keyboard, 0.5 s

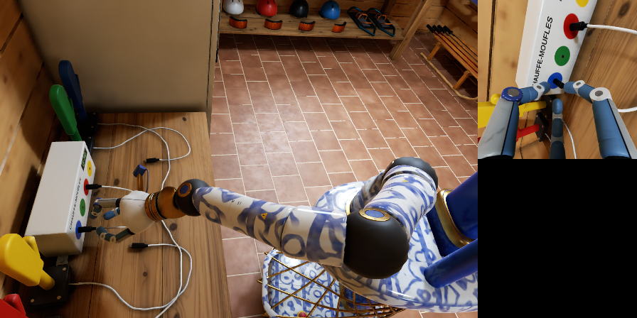R -231 660 323, -83 55 3, 55 83 -14, 26, tips 0 -21 146, 18 10 146, -19 11 146. Base. Camera 1608, 10 77 63, 99 -13 0

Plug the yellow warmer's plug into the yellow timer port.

> d35 r16 w5 k4 e11 l9 x13 thumb 0 3 0 index -3 -2 -1 middle 4 -2 -1
